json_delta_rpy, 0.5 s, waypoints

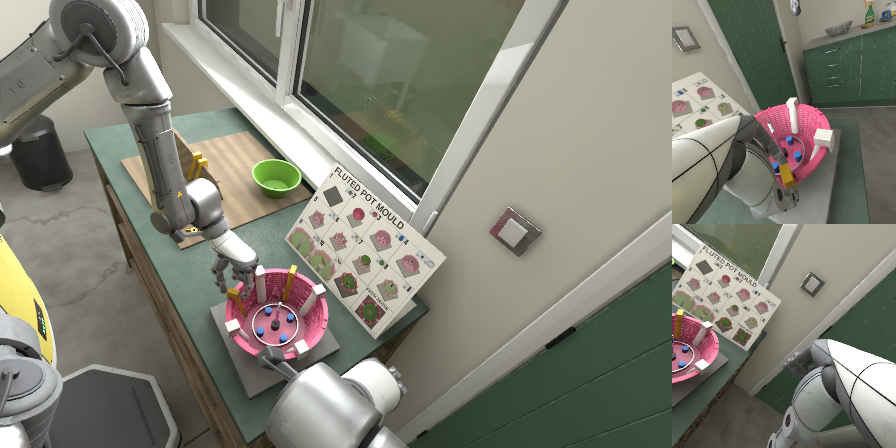R 449 -463 333, 0 0 -100, 100 0 0, 104, tips 9 -10 133, 25 112 135, 6 113 135, -11 113 131. L 463 -92 125, -19 -22 -96, -63 78 -5, 18, tips 15 -26 133, 16 -74 135, 7 -48 70, -11 -46 62. Base. Camera 237 -513 867, 55 46 -70, 77 -60 22

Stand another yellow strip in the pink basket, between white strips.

{"right": {"position": {"x": -0.1, "y": -0.2, "z": -0.1}, "middle": {"middle_x": 0.1, "middle_y": 0.0, "middle_z": 0.0}}, "left": {"position": {"x": 0.3, "y": 2.1, "z": 33.2}, "rotation": {"roll": 0.0, "pitch": 0.3, "yaw": -2.2}, "thumb": {"thumb_x": 0.2, "thumb_y": 0.9, "thumb_z": 0.8}, "index": {"index_x": 0.0, "index_y": -1.6, "index_z": -0.2}, "middle": {"middle_x": -1.1, "middle_y": 0.9, "middle_z": 8.8}, "ring": {"ring_x": 0.0, "ring_y": 2.7, "ring_z": 8.4}}}
